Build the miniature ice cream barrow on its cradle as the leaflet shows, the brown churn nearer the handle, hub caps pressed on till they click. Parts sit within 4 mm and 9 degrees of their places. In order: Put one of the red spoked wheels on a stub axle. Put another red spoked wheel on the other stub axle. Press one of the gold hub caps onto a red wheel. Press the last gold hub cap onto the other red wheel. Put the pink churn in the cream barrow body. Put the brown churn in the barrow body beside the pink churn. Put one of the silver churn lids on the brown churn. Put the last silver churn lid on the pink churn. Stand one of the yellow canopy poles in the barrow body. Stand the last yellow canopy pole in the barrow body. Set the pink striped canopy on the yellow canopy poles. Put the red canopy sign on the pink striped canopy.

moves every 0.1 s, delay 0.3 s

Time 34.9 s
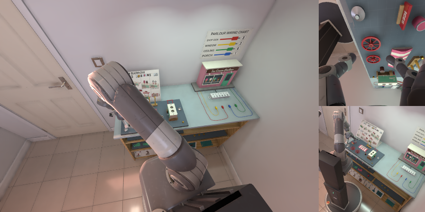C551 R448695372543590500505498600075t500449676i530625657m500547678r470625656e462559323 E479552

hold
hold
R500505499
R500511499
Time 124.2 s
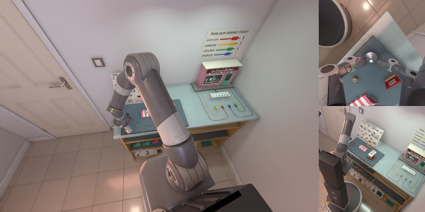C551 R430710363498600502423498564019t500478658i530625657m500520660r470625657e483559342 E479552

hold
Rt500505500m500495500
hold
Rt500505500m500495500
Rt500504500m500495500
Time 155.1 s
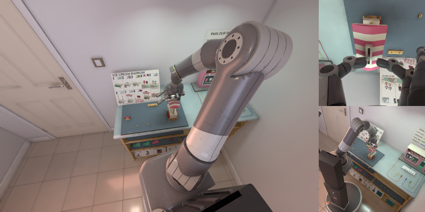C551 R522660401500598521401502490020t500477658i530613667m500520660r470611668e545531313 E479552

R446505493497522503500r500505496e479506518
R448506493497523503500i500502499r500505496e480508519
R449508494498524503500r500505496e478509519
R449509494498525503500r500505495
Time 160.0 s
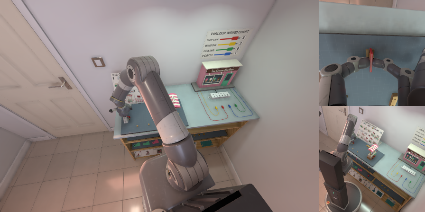C551 R430709390498599511486489598002t500485658i530619662m500509660r470617663e483565347 E479552

R543473506496483497500
R546474506496481497500i500498502e544484502
R545475506496478496500i500494504
R544475507496477495500
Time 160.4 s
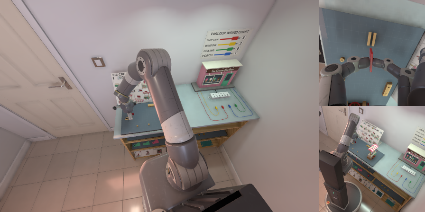C551 R442698391499600509471492595002t500485658i530616664m500510660r470612667e493557346 E479552

R543476506496477494500i500498501
R543477506496476494500i500499500
R543477506496475494500
R543477505497475493500
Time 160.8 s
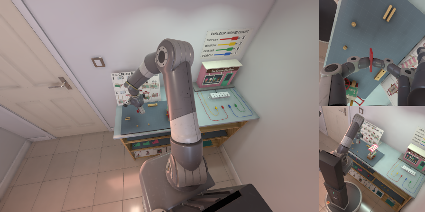C551 R462687394503600504441499581002t500485658i530610668m500510660r470611668e511550344 E479552

R542478505498476493500
R541477505499476493500
R544477505500476493500
R545477505500477493500
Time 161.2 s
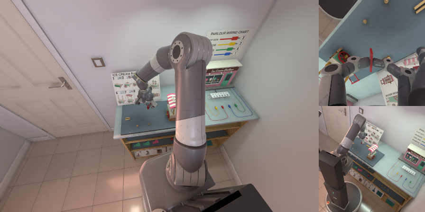C551 R481677396511599502415508552002t500485658i530610668m500510660r470611668e521544339 E479552

R545477505501478494500e517486477
R546476506501479494500
R547476505501482495500
R545478505501485496500
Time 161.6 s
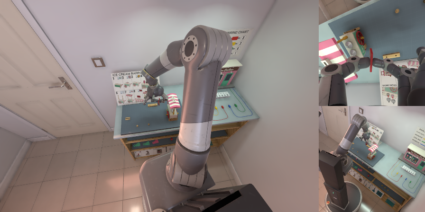C551 R501667398518598508403517519002t500485658i530610668m500510660r470611668e528537329 E479552

R536486504501489497500
R521497503501495498500
R509503501
R503502501500500499500
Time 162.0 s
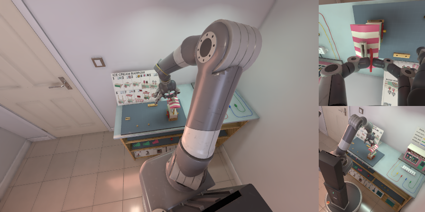C551 R521657400521596515403522493002t500485658i530610668m500510660r470611668e534531317 E479552

R501500500
hold
hold
R499501499500501499500
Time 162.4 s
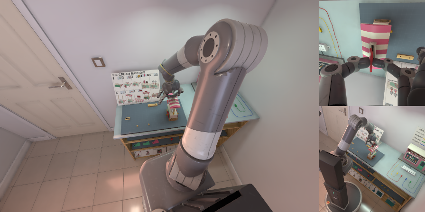C551 R525657401522596516403524490002t500485658i530610668m500510660r470611668e536530315 E479552

R499502499
R499503498
R499504498
R499503497500500501500
R499503497499500503500
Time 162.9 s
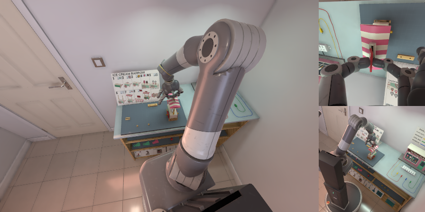C551 R525658400523596516404525491002t500485658i530610668m500510660r470611668e535531316 E479552

R501502499497499509500
R504502500495498516500
R507502502493498519500
R506503503492498518500
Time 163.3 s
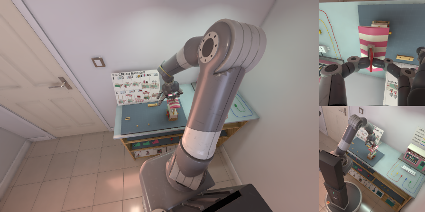C551 R524659399521596516403523491002t500485658i530610668m500510660r470611668e536531316 E479552

R502505504491499512500
R501505504491500506500
R500503502494500503500
R500501500
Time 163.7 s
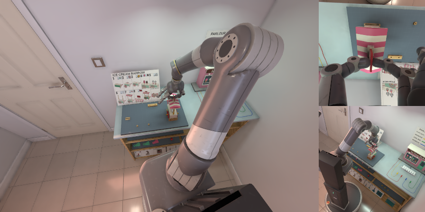C551 R525660400497600507401497487002t500485658i530610668m500510660r470611668e548534317 E479552

hold
hold
Rm500498499
R500499500t500501500m500499500
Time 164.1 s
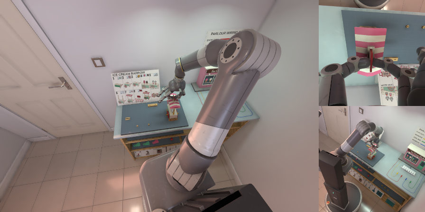C551 R525662400490600498401490487002t500485658i530610668m500510660r470611668e552538322 E479552

Rt500499500m500501500
Rt500498500m500502500
Rt500496500m500503500
R500498500t500495500m500504500
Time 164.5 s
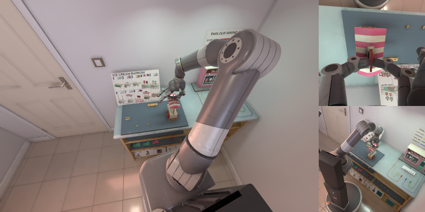C551 R525662400490600498401490487002t500485658i530610668m500510660r470611668e552538322 E479552

R500492500t500488501i500507495m500513500r500507495
R500485500t500482501i500510493m500520499r500510493
R501475499t500484501m500519501r500511492e497493487
R501467496t500489501i500507495r500507494e495490482
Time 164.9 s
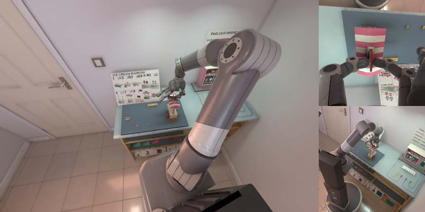C551 R525661400490600498401490487008t500481658i530610668m500513661r470611668e552538322 E479552

R501466489i500506496m500506501r500504496
R502470483r500502498
R502478484t500499500r500503497
R502486489i500501499r500503497
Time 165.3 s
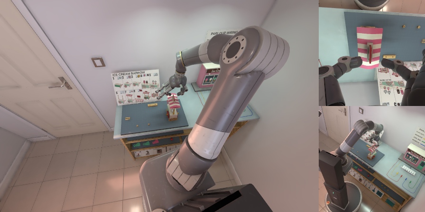C551 R526650400490600498401490487045t500465659i530620660m500533661r470623659e550534316 E479552

R501494495r500505496
Rr500503497
R500500500
Rr500505496
